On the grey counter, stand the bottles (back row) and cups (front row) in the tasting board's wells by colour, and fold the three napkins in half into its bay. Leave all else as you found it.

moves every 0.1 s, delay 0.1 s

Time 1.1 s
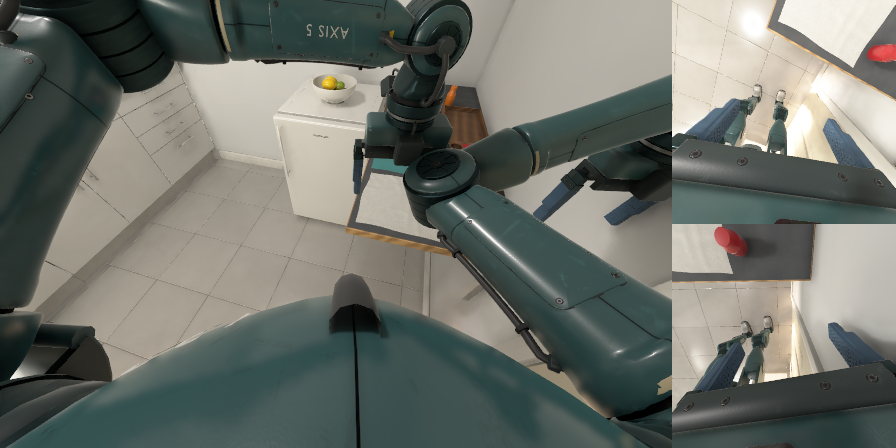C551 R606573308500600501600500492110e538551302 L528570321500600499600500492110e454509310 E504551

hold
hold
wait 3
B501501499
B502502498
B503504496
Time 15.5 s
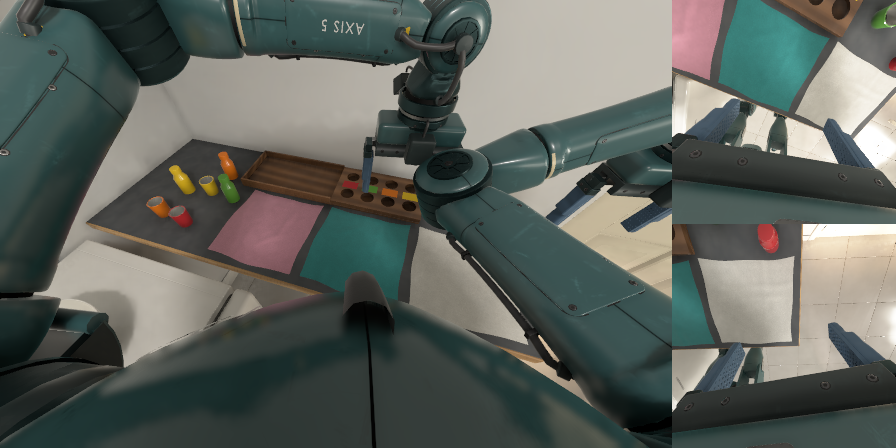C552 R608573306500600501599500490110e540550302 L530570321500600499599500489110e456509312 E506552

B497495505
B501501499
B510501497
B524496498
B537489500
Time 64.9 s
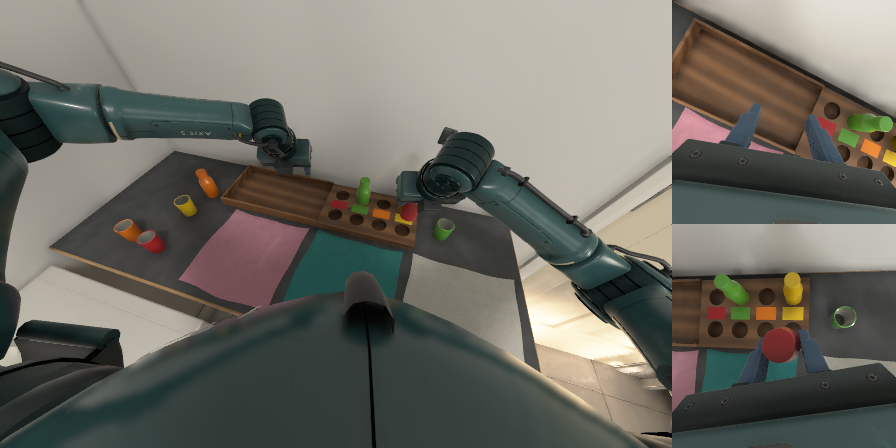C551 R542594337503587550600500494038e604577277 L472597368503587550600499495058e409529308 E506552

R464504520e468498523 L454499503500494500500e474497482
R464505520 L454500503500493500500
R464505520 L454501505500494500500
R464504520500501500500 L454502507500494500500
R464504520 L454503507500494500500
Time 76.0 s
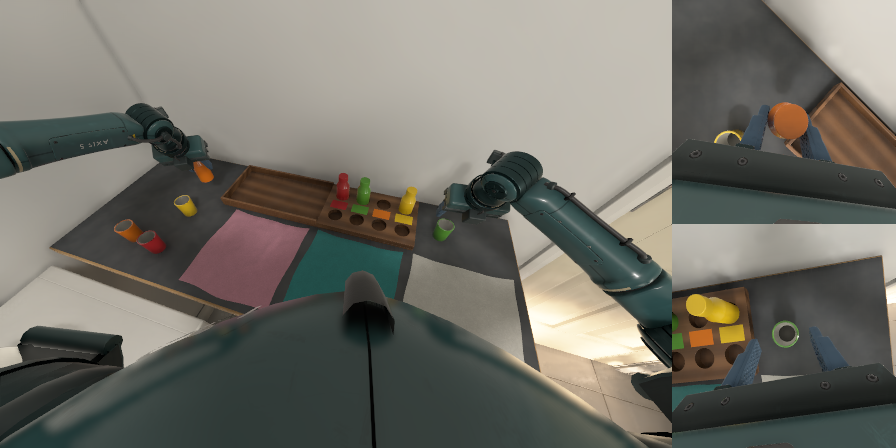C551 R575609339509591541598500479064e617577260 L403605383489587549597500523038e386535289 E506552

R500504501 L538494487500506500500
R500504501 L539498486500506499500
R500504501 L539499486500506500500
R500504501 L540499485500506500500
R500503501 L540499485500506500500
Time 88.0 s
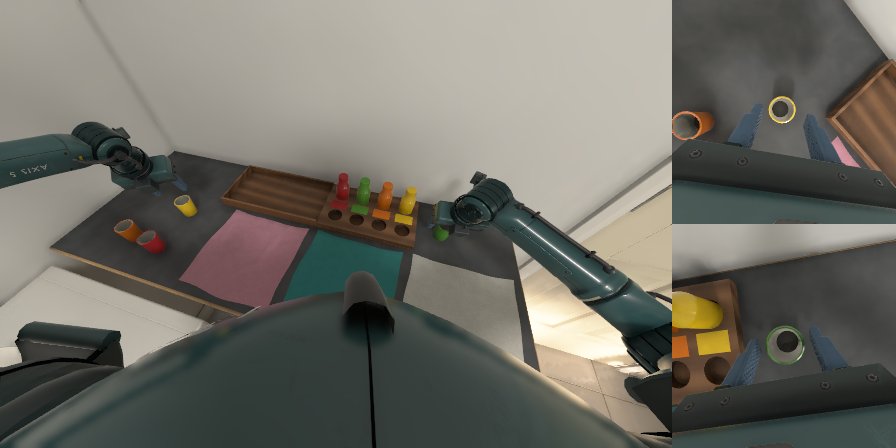C551 R575624342509591541598500479064e614582259 L388609362488591540595500530059e375535272 E506552

L499511502
L499514503
R501500500 L500516503
L500517503
L499518502
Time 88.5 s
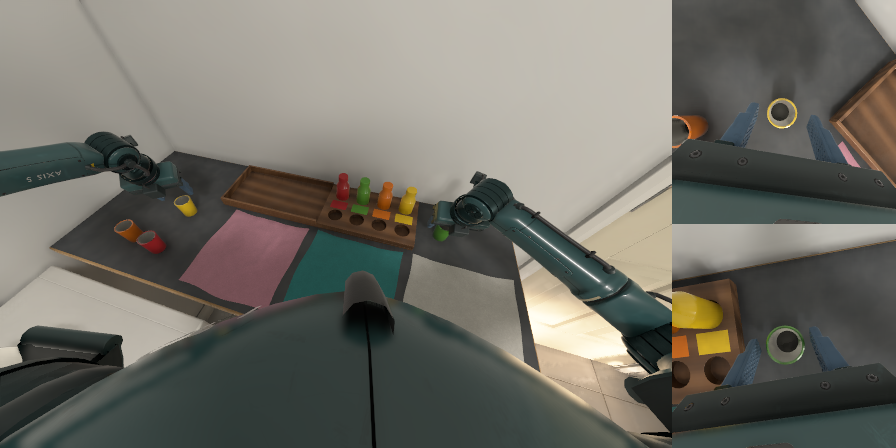C551 R575624342509591541598500479064e614582259 L388615363488591540595500530064e376537274 E506552

L500515502
L500512502
L500509501
L500507500
hold
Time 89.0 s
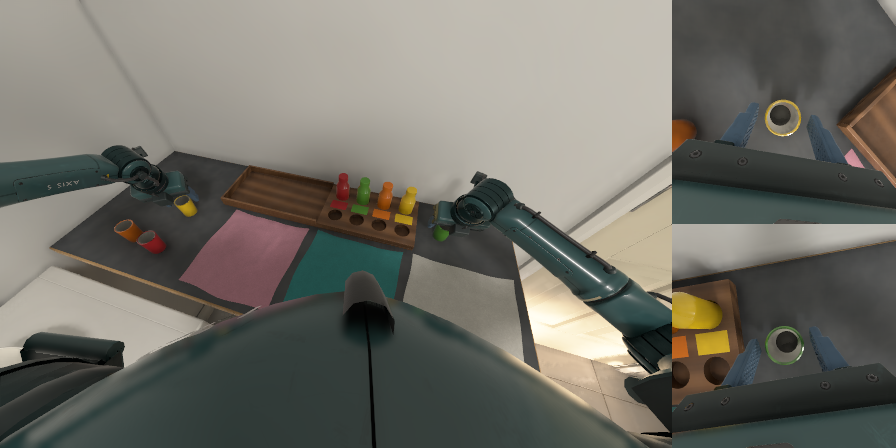C551 R575624342509591541598500479064e614582259 L388622364488591540595500530064e377539277 E506552

L500501500
hold
hold
R500500500500500500497 L500500500500499500497
hold
R500500500500500500497 L500500500500500500497
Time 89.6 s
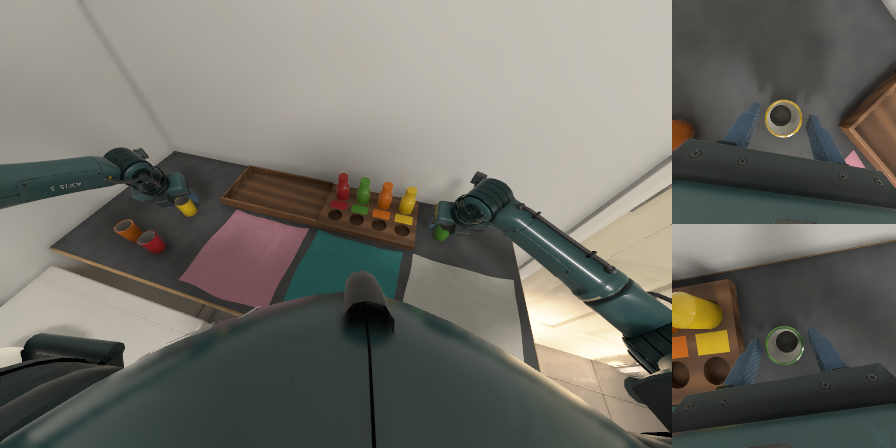C551 R575624342509591541598500479061e614582259 L388623364487591540595500531061e378539277 E506552

hold
R500500500500500500497 L499500500500500500497
hold
R500500500500500500497 L500500500500500500497
hold
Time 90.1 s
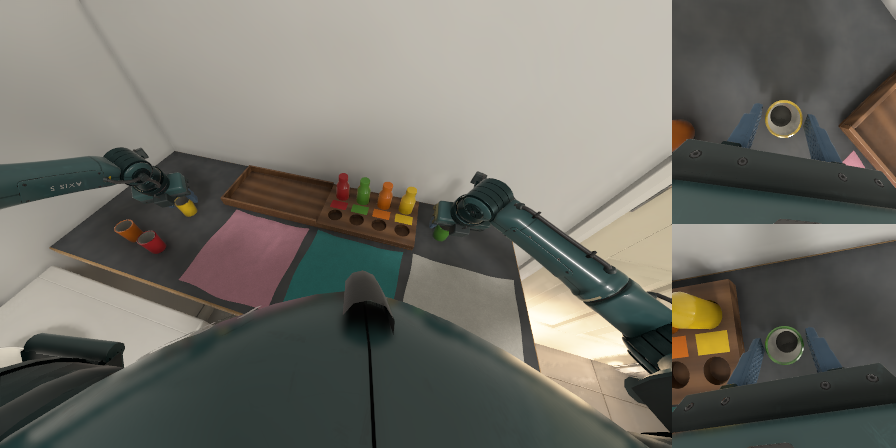C551 R575624342509591541598500479052e614582259 L388623364487591540595500531052e378539278 E506552

R500500500500500500497 L500500500500500500497
L500500500
R500500500500500500497 L500500500500500500497
hold
R500500500500500500497 L500500500500500500497
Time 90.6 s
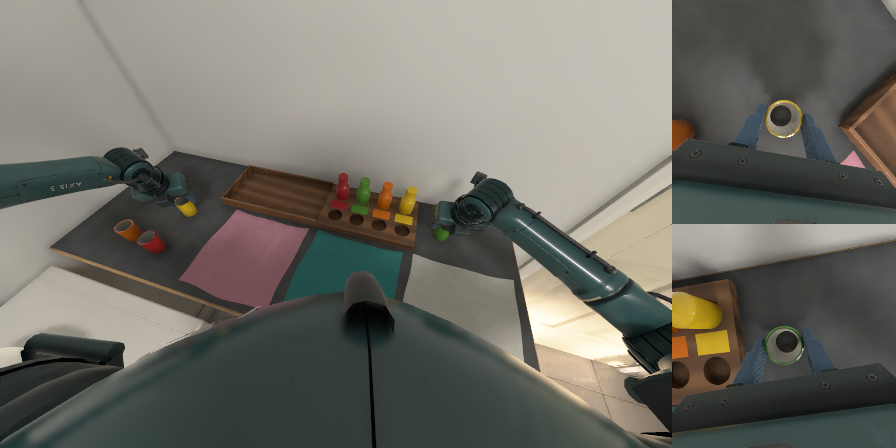C551 R575624342509591541598500479046e614582259 L388623364487591540595500531046e378539277 E506552

hold
R500500500500500500497 L500500500500500500497
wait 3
R500495499 L500496500
R499488497 L500490500
R499480495 L500483500
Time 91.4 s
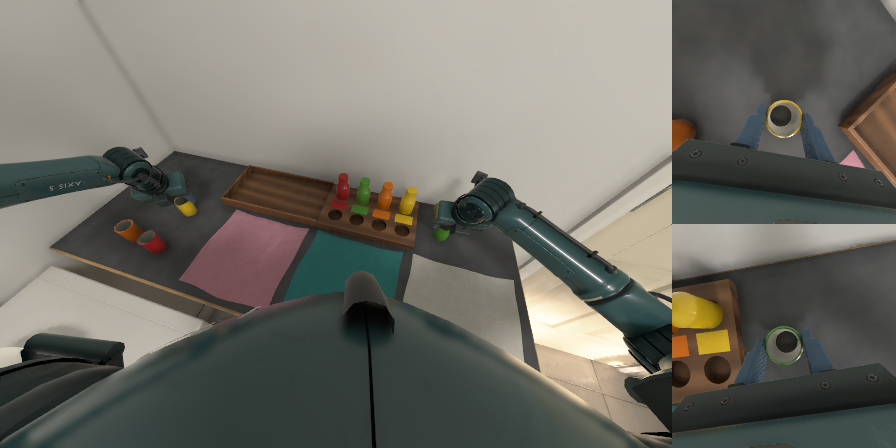C552 R575623341509591541598500479044e614581259 L388622364487591540595500531044e378539277 E506552

R497476494 L501479500
R489473495 L504474499
R481472497 L509472498500501500500
R471479501 L519478496500504500500
R464489504 L527485495500506500500
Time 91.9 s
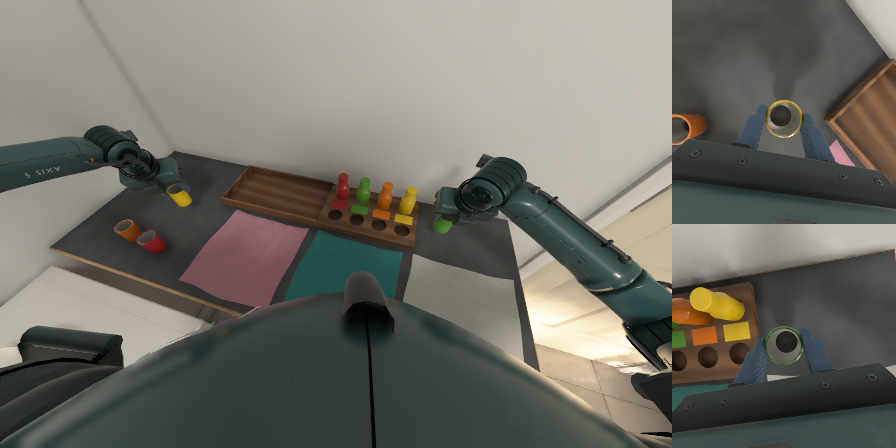C551 R570610339509591541598500479044e614579262 L390610363488591540596500529044e376536274 E506552

R460497506 L532492495500507501500e502495502
R460498507 L534496495500507501500e502496504
R461498508 L534498494500507500500e503496505
R461498508500500501500 L533498493500506500500
R460497507 L534497493500506500500
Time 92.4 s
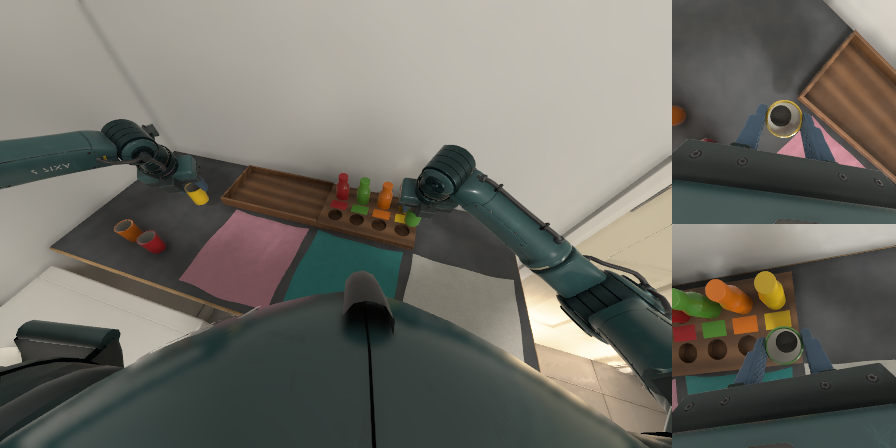C551 R549608343510591541598499479044e601582274 L407607360492590542598500518044e376534275 E506552

R460498507 L534497494500507500500
R460498508 L534497494500507499500
R461501508e469497517 L534498494500507499500
R463506510e471498514 L534498494500507500500
R466513512e472500511 L533498494500507500500
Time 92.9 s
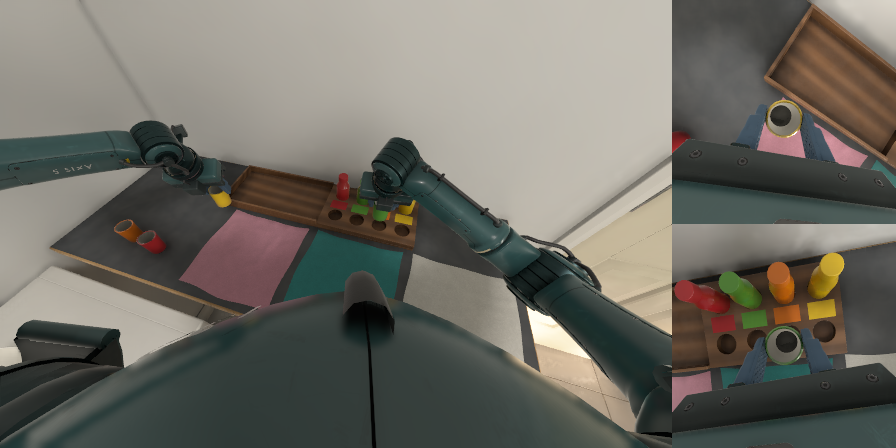C551 R529608347509591541598500479044e584583284 L425605357498590543600500505044e379534279 E506552

R474517512 L529498494500506500500
R481517511 L524497495500504500500
R487515508 L518498496500503500500
R491511506 L513499498500503500500
R495506503 L507500499
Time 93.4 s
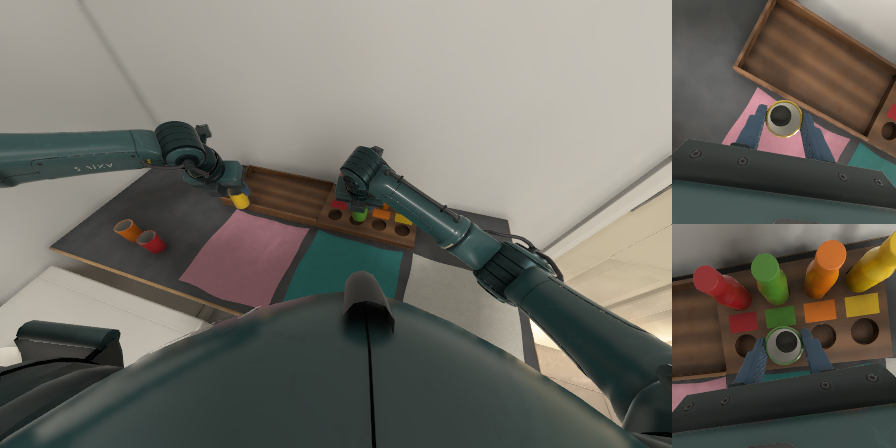C551 R517615352509591541598500479044e573583288 L438604355501590543600500497044e382533284 E506552

hold
hold
hold
R500500499
R499502499
R499503499
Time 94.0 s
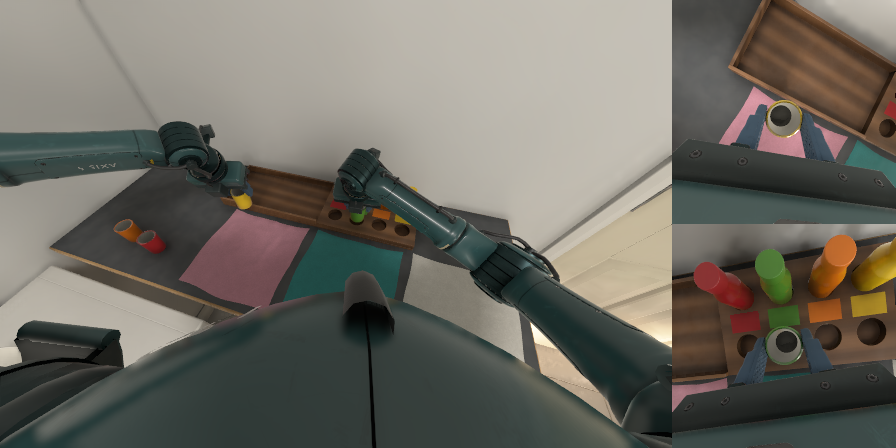C551 R516616353509591541598500479044e572584288 L439604354502590543600500496044e383533285 E506552

hold
R500502500
R500503500
R500504500
R500504500
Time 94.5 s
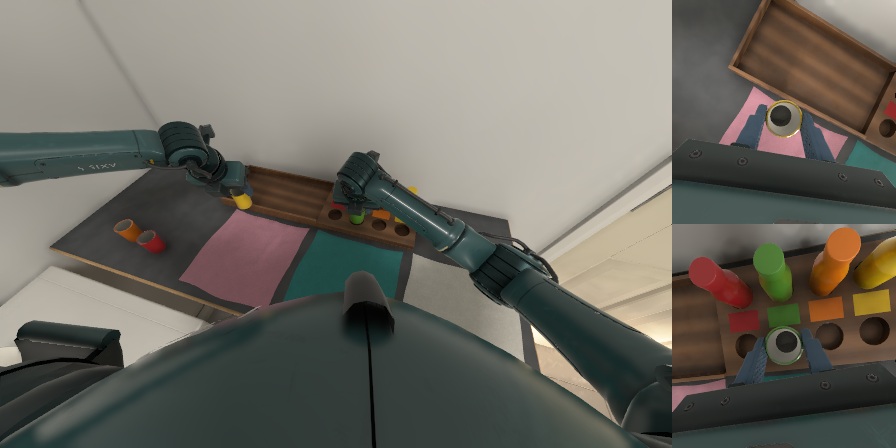C551 R516618353509591541598500479044e571584288 L439604354502590543600500496044e383533285 E506552

R500505500
R500505500
R500505500
R500504500
R500504500
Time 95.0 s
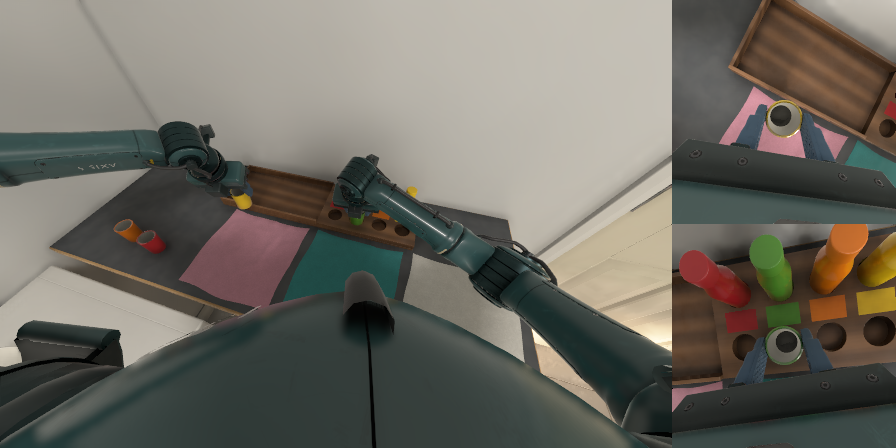C551 R516621353509591541598500479044e571585287 L439604354502590543600500496044e383533285 E506552

R500504500
R500503499
R500503499
hold
R500500500
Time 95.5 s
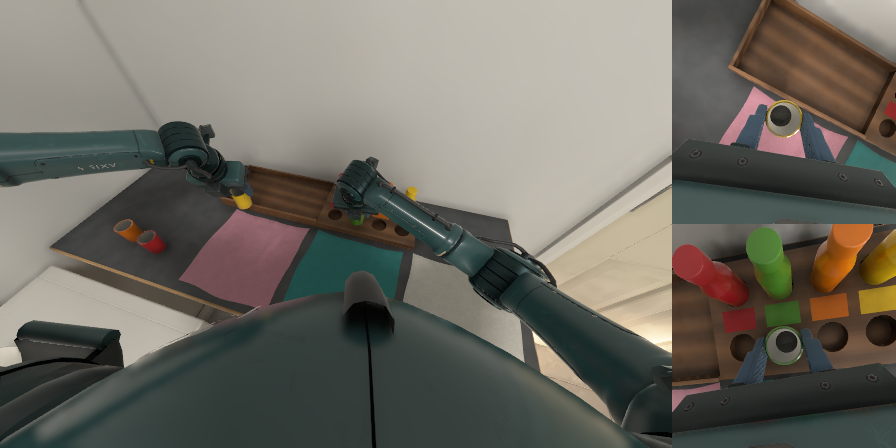C551 R516622353509590542598500479044e571586287 L439604354502590543600500496044e383533285 E506552

hold
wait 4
R500500500500500500512
hold
hold
hold
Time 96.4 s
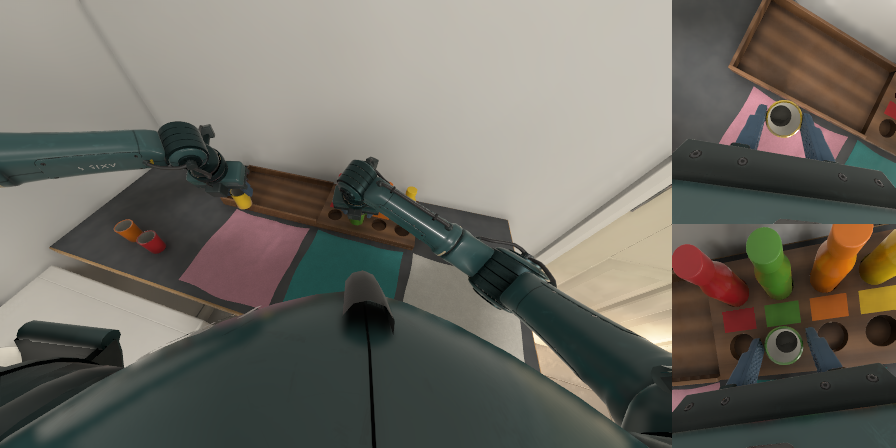C551 R516622353509591541598500479056e571586287 L439604354502590543600500496044e383533285 E506552

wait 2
R500495499 L505499499
R500489497 L510499498500501500500
R499482495 L517499497500503500500
R500477492 L522498497500503500500
R503474488499498500500 L528497496500504500500
R508475484498496500500 L533497495500504500500
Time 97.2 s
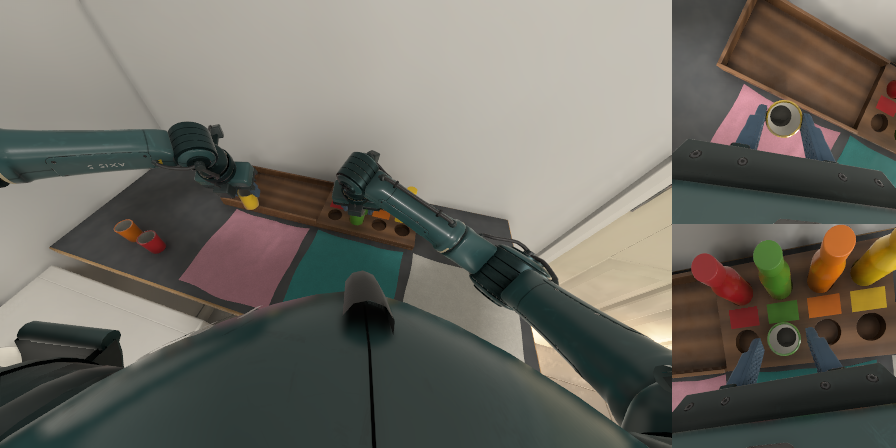C551 R516615351509591542598500479056e572584287 L445603353503590543600500493044e385533288 E506552

R513482481498492500500 L536497494500504500500
R517491479497488500500 L536497494500505500500
R520497477496486499500 L535497495500505500500
R521498477495486499500 L535497495500505500500e521495518
R522499477495486499500 L535497495500505500500
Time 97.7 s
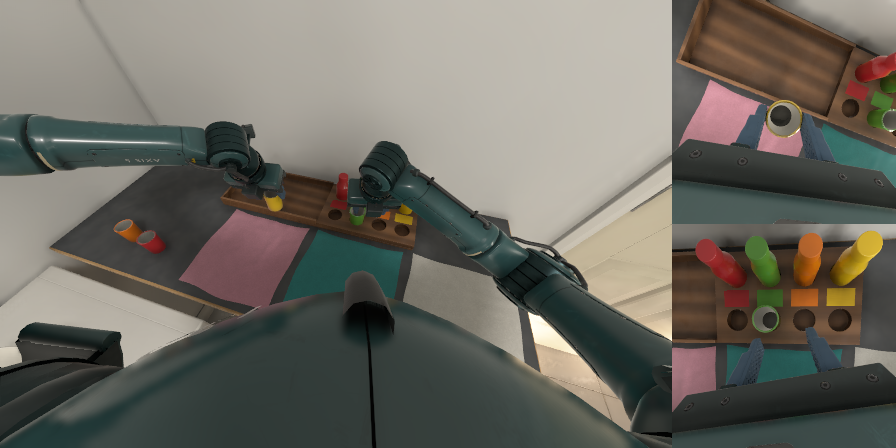C551 R523607340503592538600499495056e582584284 L463602351506590542599500485044e394532298 E506552

R523499477495486499500 L535497495500504500500
R522498477496486499500e531495485 L535497494499504499500
R522498476496486500500 L536497494499505499500
R522499477496486500500 L535498494500505500500
R523500477495486499500 L535499495500505500500
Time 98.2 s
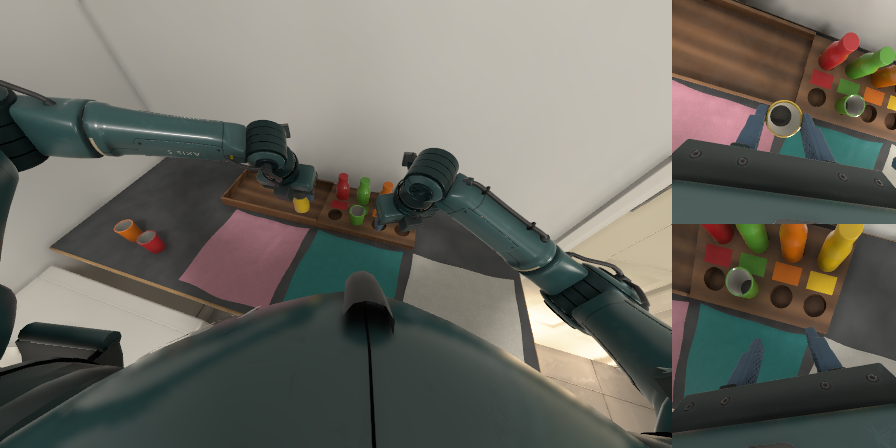C551 R535606328495595531598499521056e598583276 L482601348510591541597500477044e406531306 E506552

R524501477495486498500 L536499495500505500500
R525502477496486498500 L536499495500505500500
R527504477497486498500 L535500494500505500500
R529505477497486497500 L535500494500505500500
R530505477496486496500 L535500494500506500500
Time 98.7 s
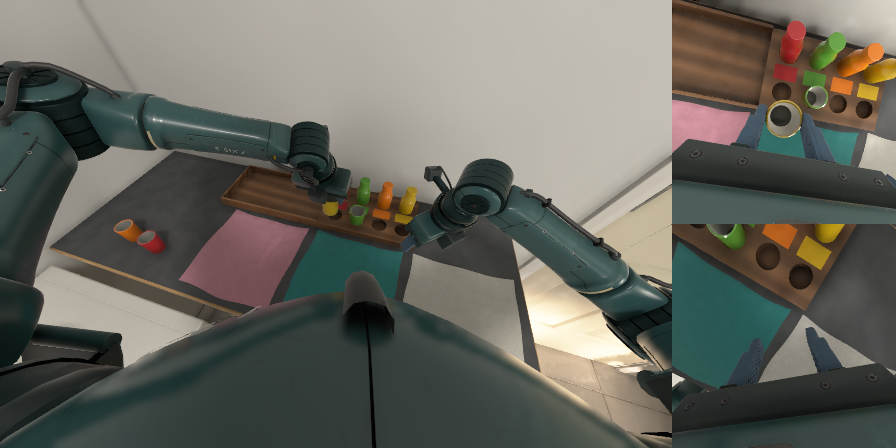C551 R548607316490597522589499545056e612579265 L500600345513591540595500468044e421531313 E506552

R530506477496486496500 L535500495501506499500
R529507478497486496500 L535500495501505499500
R530507478497486496500 L536500494500505500500
R530506478497486497500 L536500494500505500500
R531506477497486497500 L535500494500505500500
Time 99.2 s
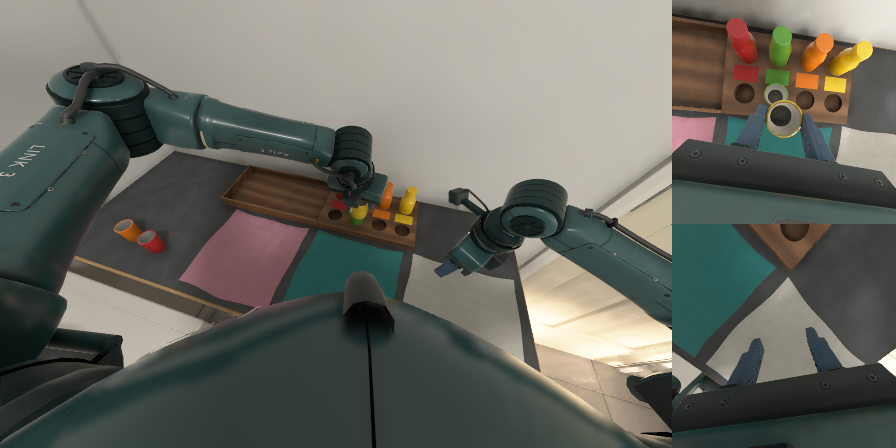C551 R563610304492599514575497566056e625570250 L519600342517591539591500459044e437533317 E506552

R530507477497486496500 L535501495500505500500
R530507478496486496500 L535503497500505500500
R530506478496486496500 L533508499500504500500
R531506478497486496500 L532513501
R530506477497486496500 L530518503
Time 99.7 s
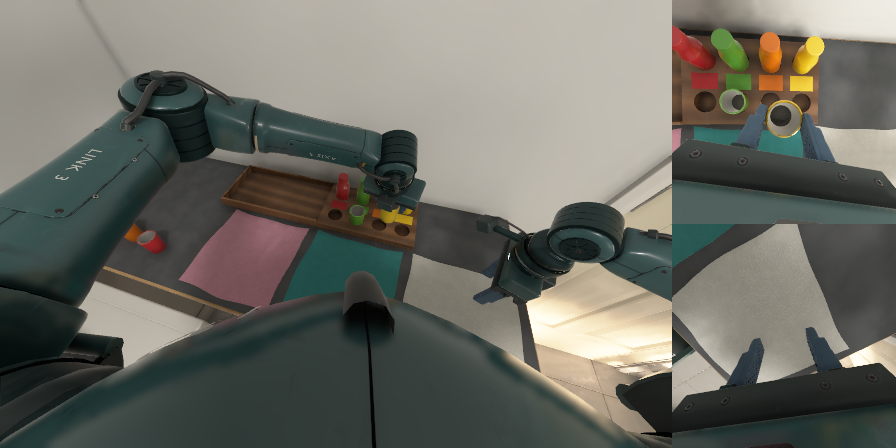C551 R579614292495600507555497583056e634555235 L537602340520591537587500451044e453535317 E506552

R530506478497486497500 L527520505
R526506481497487497500 L518521504
R522505484497490497500 L510520503
R516503488498493498500 L503517501
R512502492499495499500 L501513500
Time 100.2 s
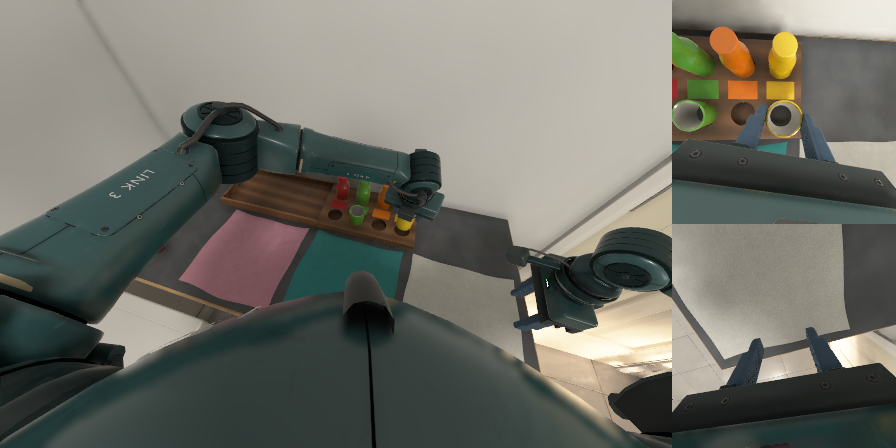C551 R593617281499600501535499594056e637537224 L548612342520591537587500451044e466542314 E506552

R506501495499497499500
R502501498 L500502500
hold
hold
hold
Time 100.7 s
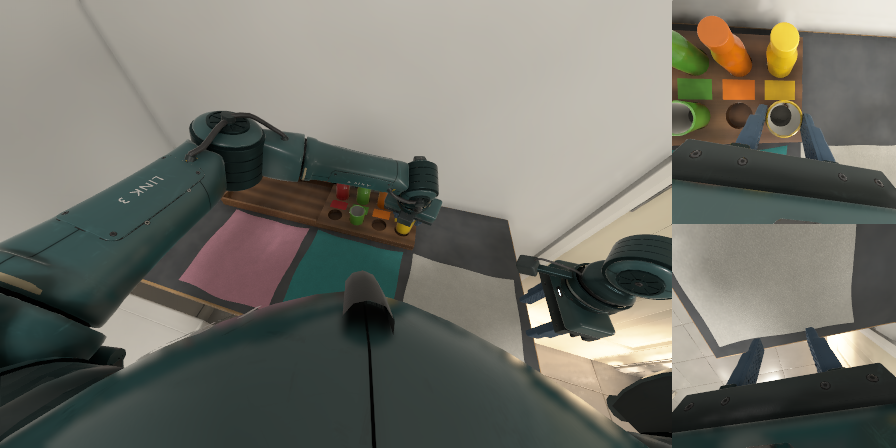C551 R597617279501600500530500595056e637534222 L549616342520591537587500451044e466544314 E506552

L499501500
L499503501
hold
L500502500
L500502500
L500504500
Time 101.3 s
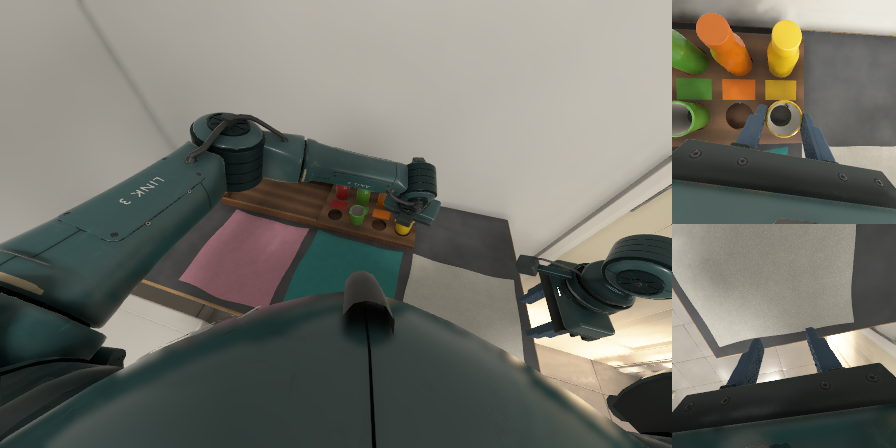C551 R597617279501600500530500595056e637534222 L549617342520591537587500451044e466545314 E506552

L500505500
L500505500
L500504500
L500504500
L500504500
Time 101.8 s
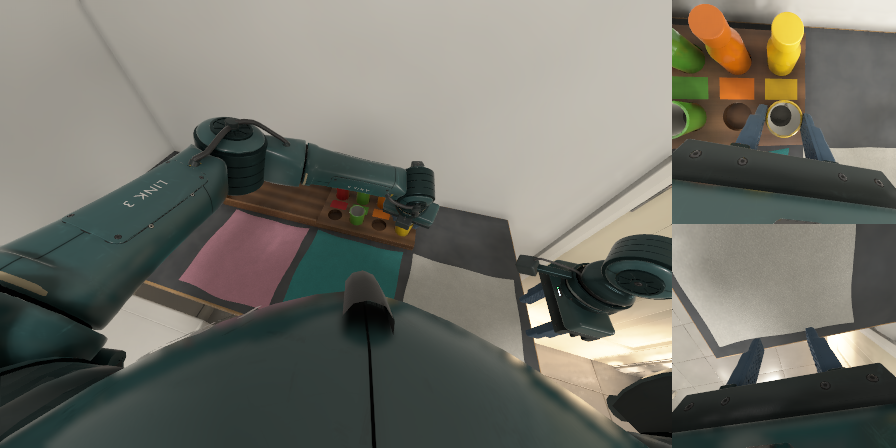C551 R597617279501600500530500595056e637534222 L549619342521591537587500451044e467546314 E506552

L500505500
L500504500
L500503500
L500503500
L500500500
hold
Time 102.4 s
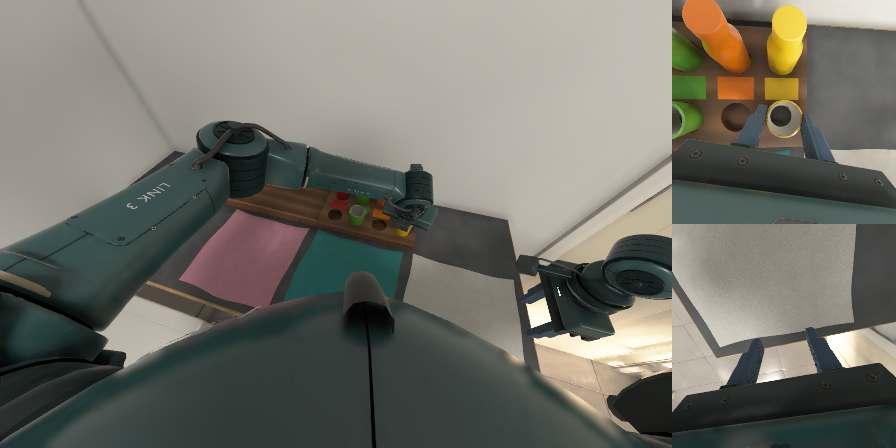C551 R597617279501600500530500595056e637534223 L549621343521591537587500451044e467547314 E506552

hold
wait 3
L500500500500500500512
hold
hold
hold
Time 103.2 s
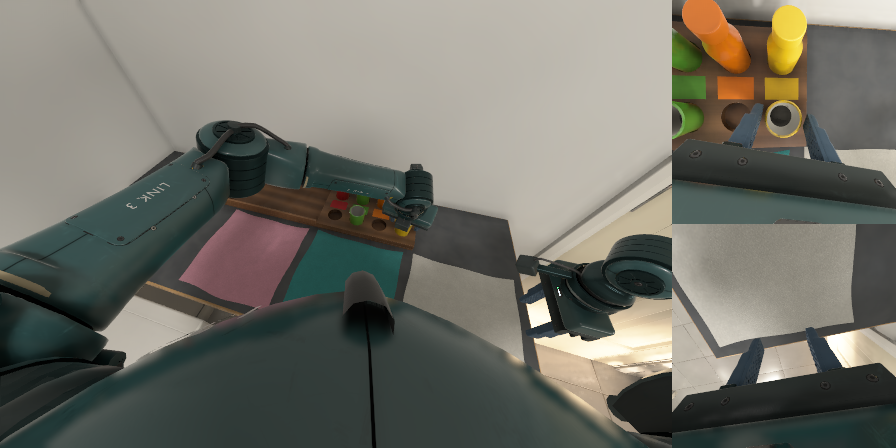C551 R597617279501600500530500595056e637534222 L549621342521591537587500451056e467547313 E506552

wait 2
L500494498
L499487496
L497479495
L494474494
L486470493500499500500
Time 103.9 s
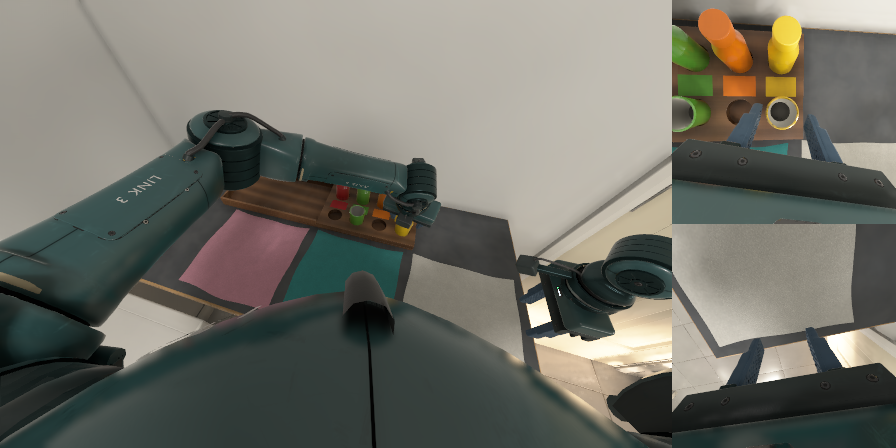C551 R597617279501600500530500595056e637534222 L548615341521591537587500451056e465544314 E506552

L477470493500497500500
L465479497500495500500
L458490500500493500500
L454498503500492500500
L454499503499493500500
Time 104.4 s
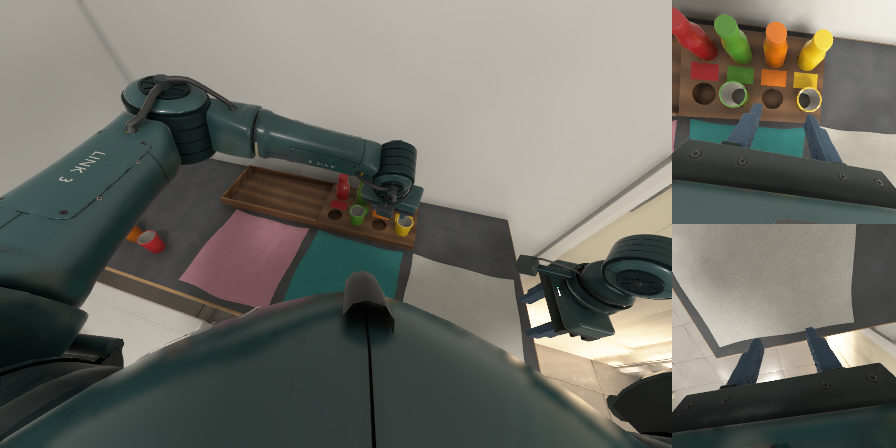C551 R597617279501600500530500595056e637534222 L532604339518590539591500458056e452535317 E506552

L454499503499493500500
L454499502500493500500
L454499502500492501500
L454499503500492501500
L454499503500493500500
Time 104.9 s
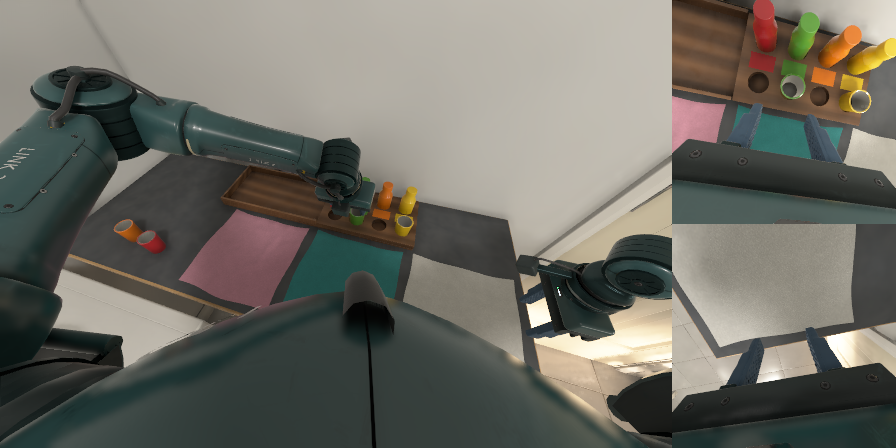C551 R597617279501600500530500595056e637534222 L508603340513591540596500471056e431533316 E506552

L453499502500493500500
L454499502500492500500
L454499503500492501500
L454499503500493501500
L454499502500493500500
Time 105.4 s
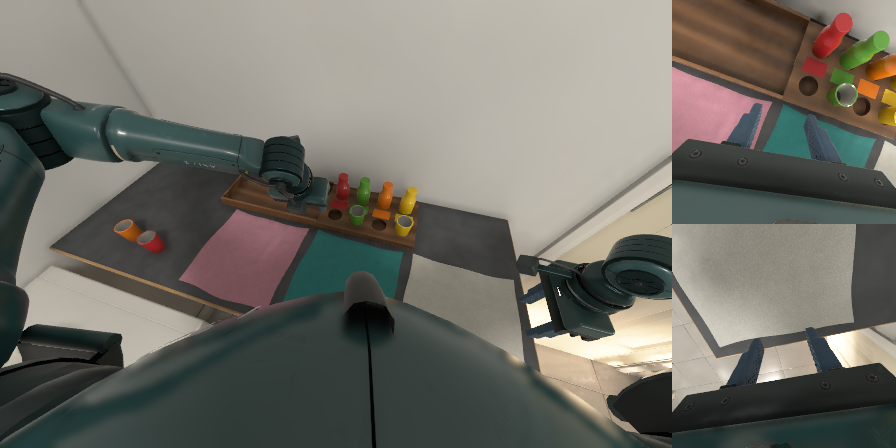C551 R597617279501600500530500595056e637534222 L483603341507590542599500484056e410532309 E506552

L453499502500492500500
L453499502499492500500
L454498503499493500500
L454499502500493500500
L454499501500493500500e474497471
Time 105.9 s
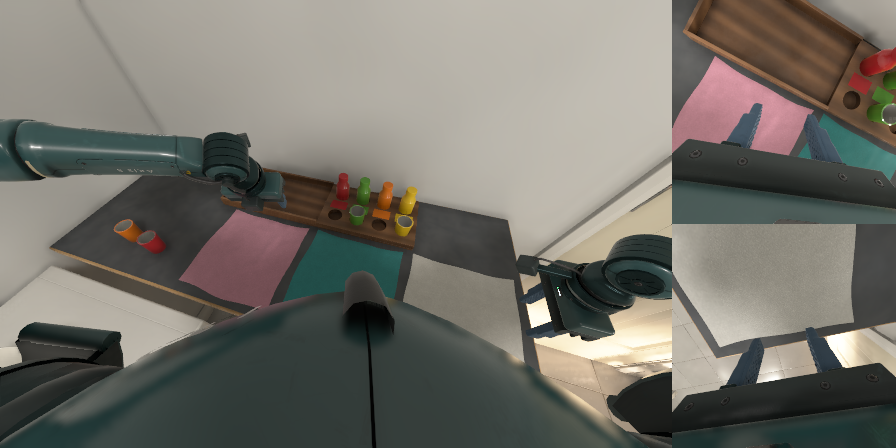C551 R597617279501600500530500595056e637534222 L459602342502591542600499497056e392532296 E506552

L454500500500493501500e475499470
L454500499500493501500e477502469
L454501498500493500500
L454501498500493500500
L453501497500493500500
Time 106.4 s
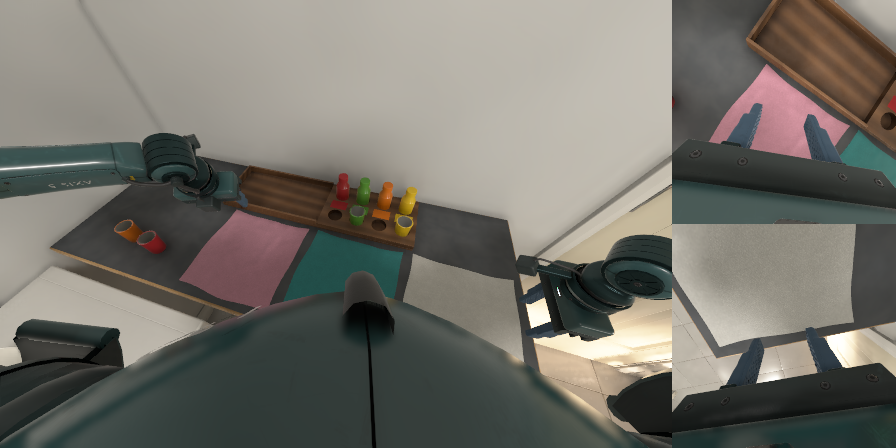C551 R597617279501600500530500595056e637534222 L435602342496591542600499510056e379533279 E506552

L453501496500493500500
L454501496500493500500
L454502496500493501500
L454502496500494501500
L454502496500494500500
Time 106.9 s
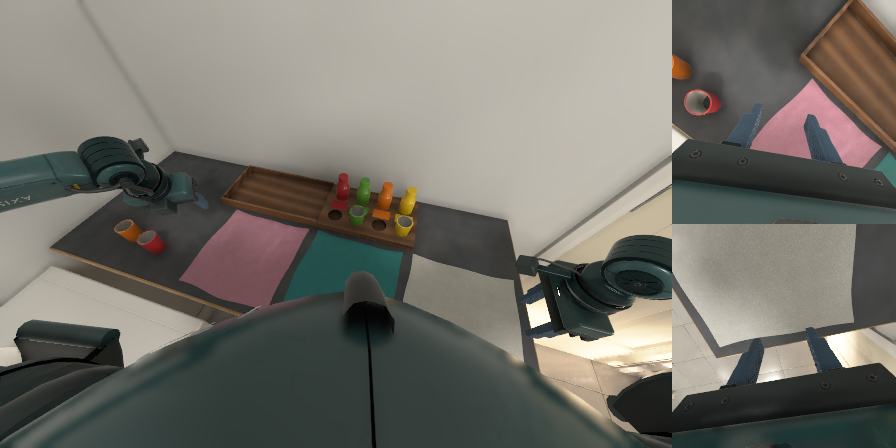C551 R597617279501600500530500595056e637534222 L411603340491591541598500522056e371536262 E506552

L454502496500493500500
L454501496500493500500
L454501496500493500500
L454501496500494500500
L454502496500494500500e500504484
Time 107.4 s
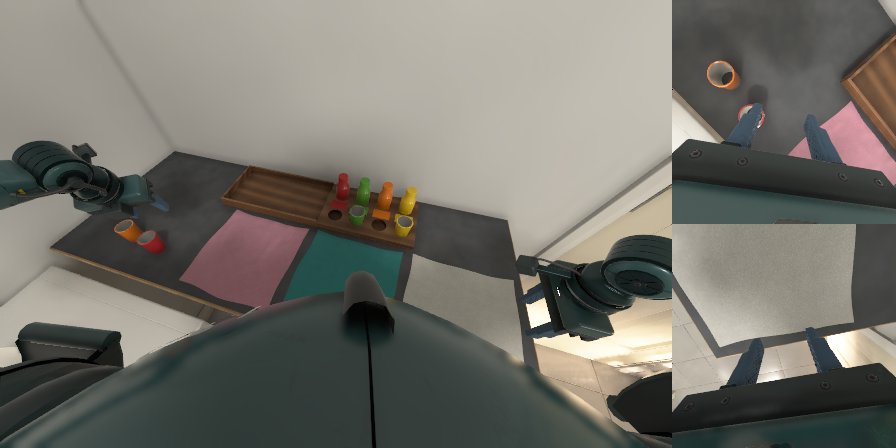C551 R597617279501600500530500595056e637534222 L387604338486591540594500533056e368538249 E506552

L454503497500493500500e500504488
L456504498500493500500e500504492
L461507500
L469510501
L478510503
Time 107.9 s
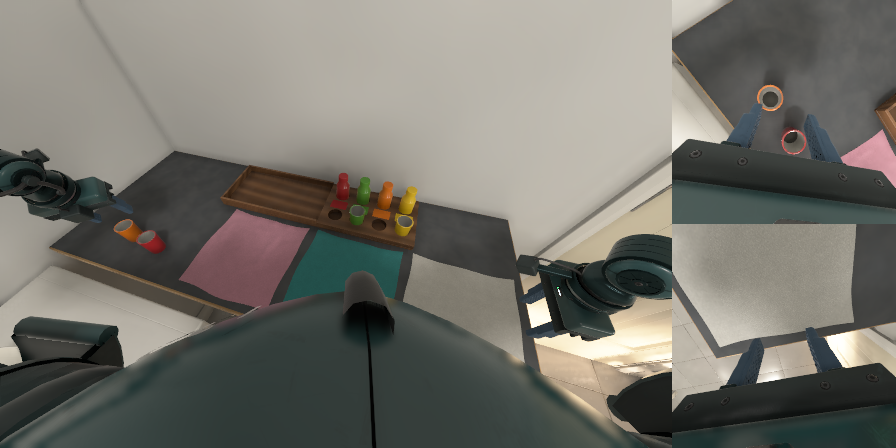C551 R597617279501600500530500595056e637534222 L364606337483591538591499542056e368539243 E506552

L485507503
L492504501
hold
hold
hold
L500503501500500501508
